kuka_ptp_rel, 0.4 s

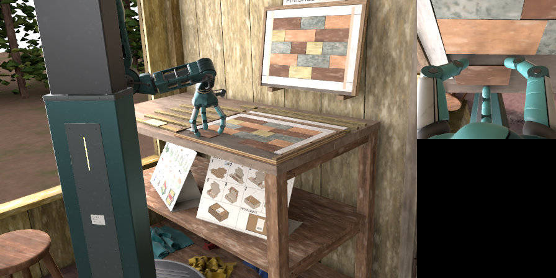R joints 66 -3 103 42 -99 93, 265 -225 30, 3 -1 -100, -88 -47 -2, 76, tips 0 -46 152, 40 23 153, -40 23 152. Torso joints 756. Base. Camera -1157 -704 452, 91 31 -29, 30 -95 -8

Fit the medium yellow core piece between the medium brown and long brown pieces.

PTP_REL {A1 -2.01, A2 0.44, A3 -0.62, A4 1.06, A5 3.42, A6 -0.12}
GRIP(76.2)
